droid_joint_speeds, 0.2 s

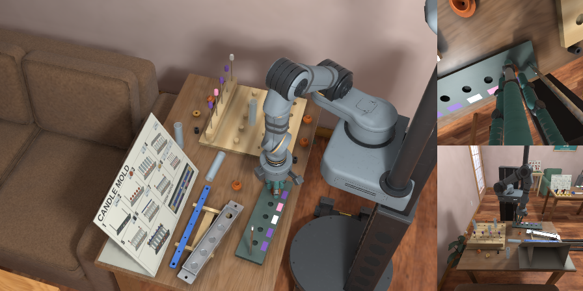R joints 15 -86 47 138 -22 3 67, 283 159 40, -3 -13 -99, 43 -90 10, 32. Torso joints 800. Base. Camera 23 1120 1498, 27 -56 -78, -90 -43 -1

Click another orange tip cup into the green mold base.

[-0.35, 0.42, -0.38, 0.29, 0.04, 0.09, -0.16, 0.75, 0.000, 0.000, 0.000, 0.00]
